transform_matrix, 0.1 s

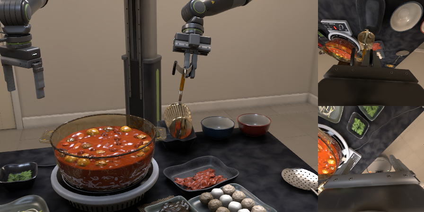R 601 113 227, 0 0 -100, 0 -100 0, 110. L 244 431 232, 51 21 -83, -58 80 -16, 8. Camera 1238 960 546, -79 -51 -35, -54 84 -1
right matrix: 1.000 -0.001 -0.003 0.601 -0.001 -1.000 -0.003 0.113 -0.003 0.003 -1.000 0.227; gripper: 0.110
left matrix: -0.630 -0.585 0.511 0.244 -0.566 0.796 0.213 0.431 -0.531 -0.155 -0.833 0.232; gripper: 0.008

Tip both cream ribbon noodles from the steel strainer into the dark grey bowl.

right matrix: 1.000 -0.001 -0.003 0.601 -0.001 -1.000 -0.003 0.112 -0.003 0.003 -1.000 0.227
left matrix: -0.561 -0.566 0.604 0.228 -0.522 0.808 0.273 0.418 -0.643 -0.162 -0.749 0.223; gripper: 0.000
